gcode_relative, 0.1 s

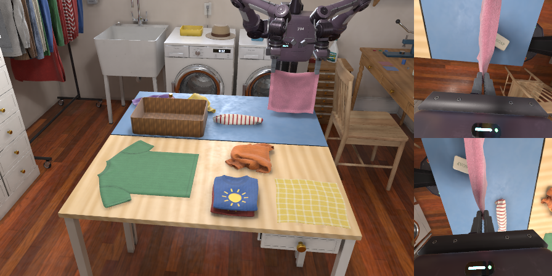R 510 -139 262, 0 0 -100, 100 -1 0, 4. L 510 81 261, 0 0 -100, -100 0 0, 4. Base. Camera 2231 -319 870, -85 -8 -51, -9 100 0

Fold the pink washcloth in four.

T1 G91 G1 X-4.7 Y-0.2 Z-5.0 A0.3 B0.2 C0.1 S4.4
T2 G91 G1 X-4.7 Y-0.2 Z-4.1 A0.1 B-0.1 C0.4 S4.5
